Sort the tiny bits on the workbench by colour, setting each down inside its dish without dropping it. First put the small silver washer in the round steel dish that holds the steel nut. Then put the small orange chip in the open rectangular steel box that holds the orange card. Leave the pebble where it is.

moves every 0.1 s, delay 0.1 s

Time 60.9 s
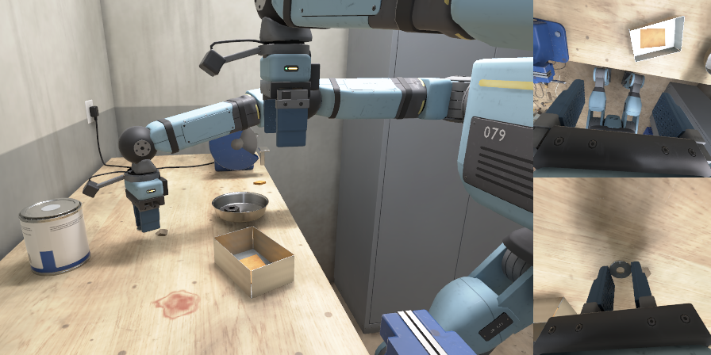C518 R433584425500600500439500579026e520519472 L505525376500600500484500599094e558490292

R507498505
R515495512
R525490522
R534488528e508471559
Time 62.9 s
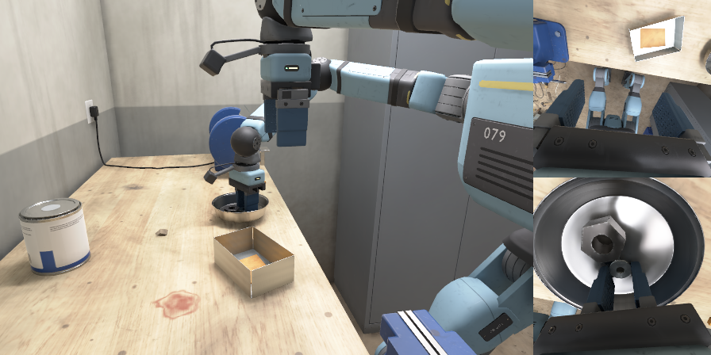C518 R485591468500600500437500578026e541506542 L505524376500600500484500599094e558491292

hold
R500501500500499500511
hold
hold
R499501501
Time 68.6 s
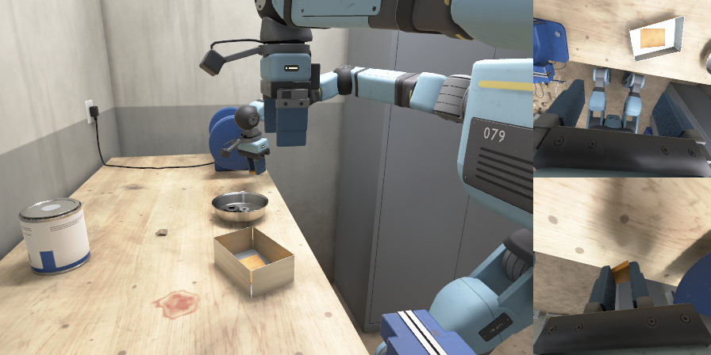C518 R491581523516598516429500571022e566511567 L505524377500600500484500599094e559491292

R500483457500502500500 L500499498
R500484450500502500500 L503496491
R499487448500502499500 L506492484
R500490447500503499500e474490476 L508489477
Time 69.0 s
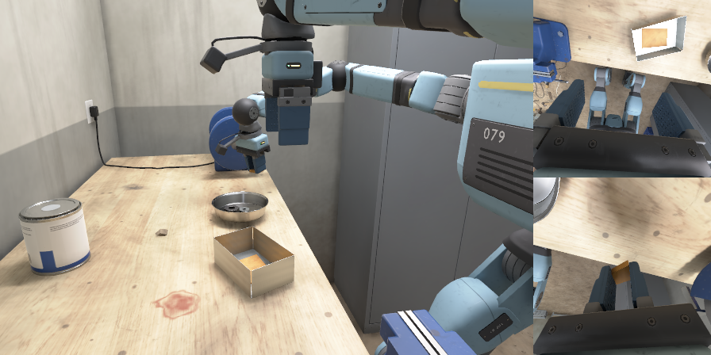C518 R491574504516597516431500572022e559507561 L506523374500600500484500599094e559491291

R500494446e474490474 L509487473
R500497446499502501500e474492472 L509486471
R500500446499503500500 L509487473
R500500447 L507489478
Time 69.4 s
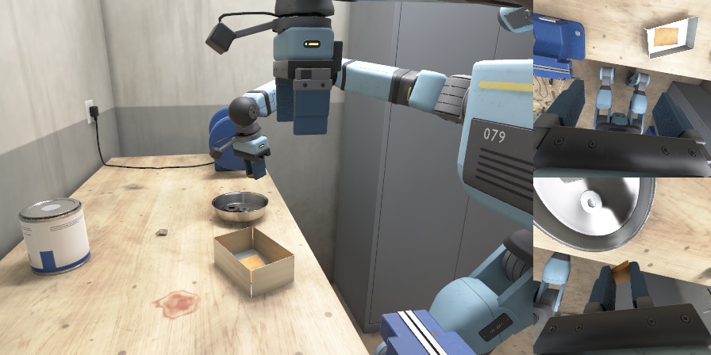C518 R492572480517597515434500575022e548503549 L510517362500600500484500599094e565489282

R499500447500502500500 L505492483
R499500446500502501500e476496464 L503496491
R500501446500502500500e476496460
R500500447499502500500e479499462
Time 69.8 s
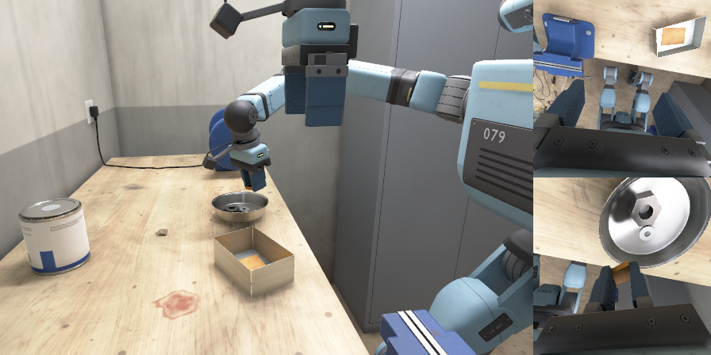C518 R492572455517597515436499577022e536502533 L513514356500600500484500599094e570489276

R500501447499502500500e480500459
R500500447500502500500e482500458
R500500446500502500500e484500456
R500500446500502501500
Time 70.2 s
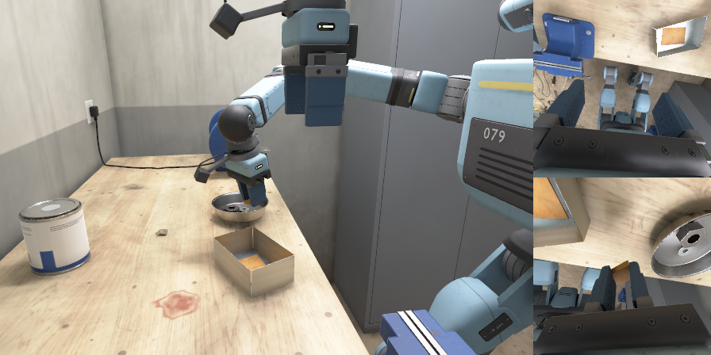C518 R492572431518597514439500579022e527502514 L513515356500600500484500599094e570489276

R500501446499502501500
R500507449499502500500 L500499500
R500516455500502500500e492511458
R500528468e494515467
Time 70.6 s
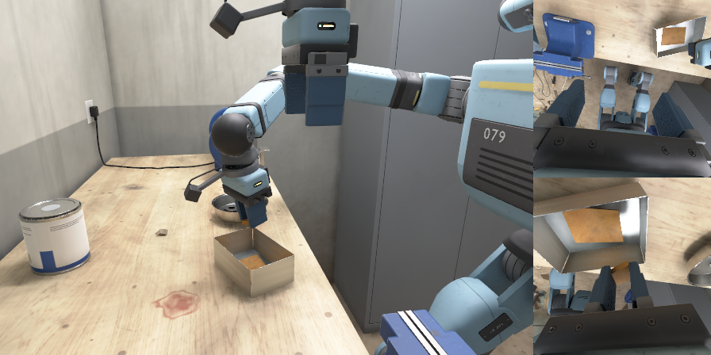C518 R493574408519597513441500581022e522505494 L513514356500600500484500599094e570489276

R500536482e496518479
R499535492
R499527495
R500517497 L500500500
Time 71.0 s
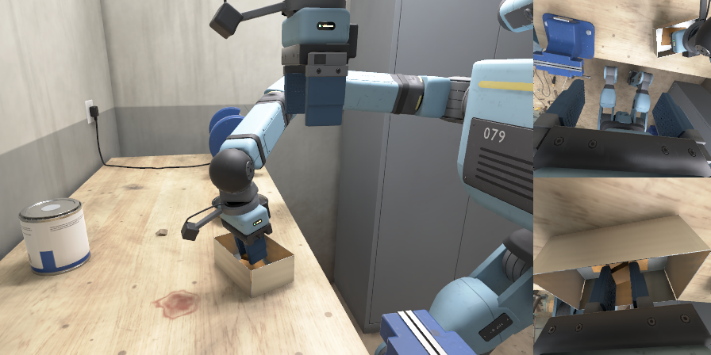C518 R493589400519597513442500581022e520512482 L512514356500600500484500599094e570489276

R501510499
hold
R500501501
hold
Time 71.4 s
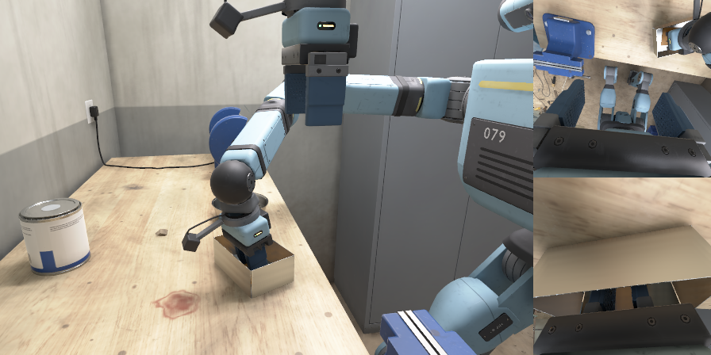C518 R493592399518597513442500581022e520515481 L513514356500600500484500599094e570489276

hold
R500501500500500500511
hold
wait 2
R500499500
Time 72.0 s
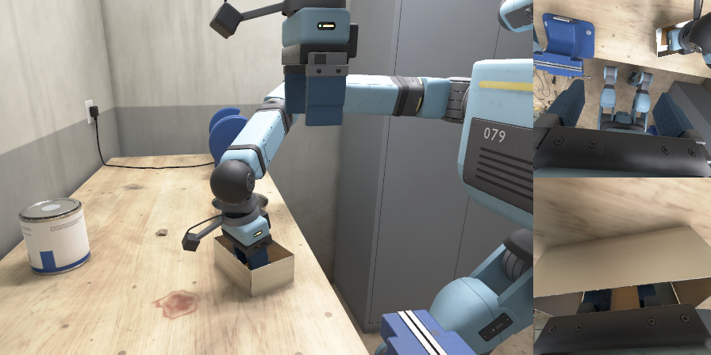C518 R493592400518597513442500581033e520515481 L513514356500600500484500599094e570489276

R500493500
R500484500499500501500
R499472500498500503500e502481508
R500462500498500504540e503475509
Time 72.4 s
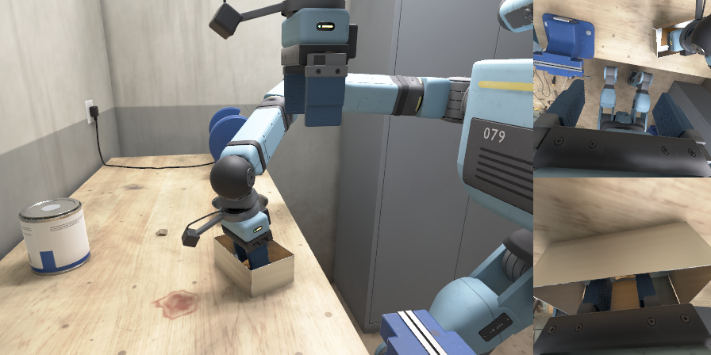C518 R493589400518598512442500581033e520514482 L512515356500600500484500599094e570489276

R503458502497500505540e504474514
R507457504496500506540e506474520
R511461507495500507540e507476524
R514468508494500508534e508479526
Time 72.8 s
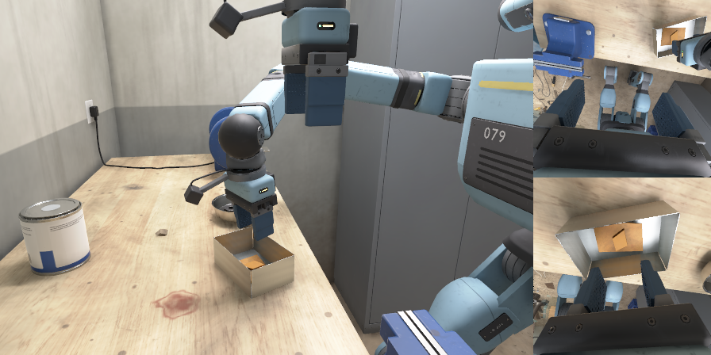C518 R494571400510599508442500581060e522502489 L512515356500600500484500599094e570489276

R511477506495500506500e507484521
R507486504497500504500
R503494502
hold
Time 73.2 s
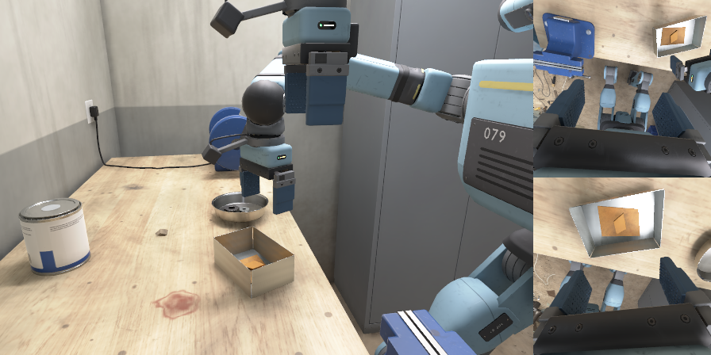C518 R499560403500600500442500581094e525495498 L513514356500600500484500599094e570489276

hold
hold
hold
hold
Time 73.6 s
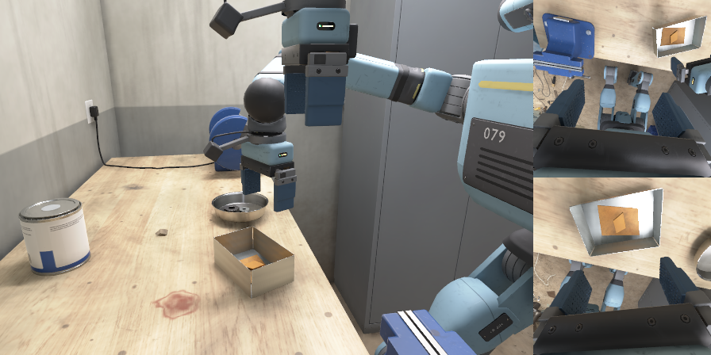C518 R499560404500600500442500581094e525495498 L513514356500600500484500599094e570489276

hold
hold
hold
hold
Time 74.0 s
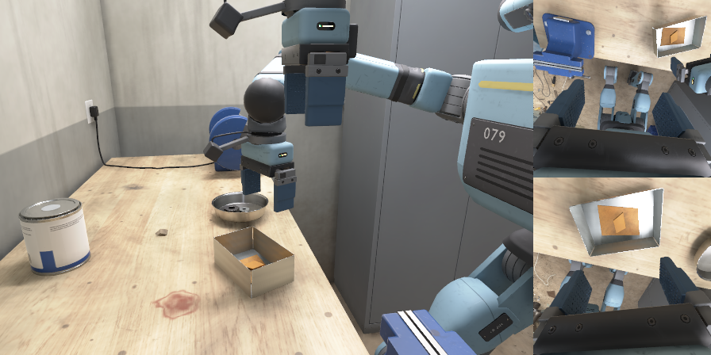C518 R499560403500600500442500581094e525495498 L513514356500600500484500599094e570489276

done
